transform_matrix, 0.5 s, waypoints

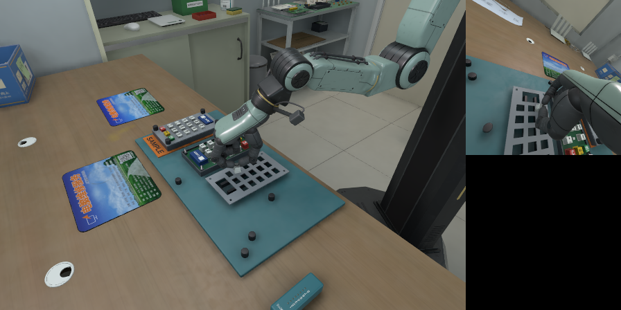R 611 169 60, 0 0 -100, 100 4 0, 1, tips 22 41 128, 25 69 131, 8 53 77, -13 50 69. Base. Camera 656 705 522, -6 -78 -62, -100 9 -2
matrix: -0.041 0.999 -0.002 0.611 0.999 0.041 -0.001 0.169 0.000 -0.002 -1.000 0.060; gripper: 0.001; thumb: 0.022 0.041 0.128; index: 0.025 0.069 0.131; middle: 0.008 0.053 0.077; ring: -0.013 0.050 0.069
base: 0.000 0.000 0.000

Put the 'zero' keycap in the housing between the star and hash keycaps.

matrix: -0.362 0.932 0.002 0.614 0.932 0.362 -0.004 0.056 -0.004 0.000 -1.000 0.059; gripper: 0.000; thumb: 0.022 0.045 0.127; index: 0.025 0.065 0.129; middle: 0.008 0.053 0.078; ring: -0.014 0.052 0.068
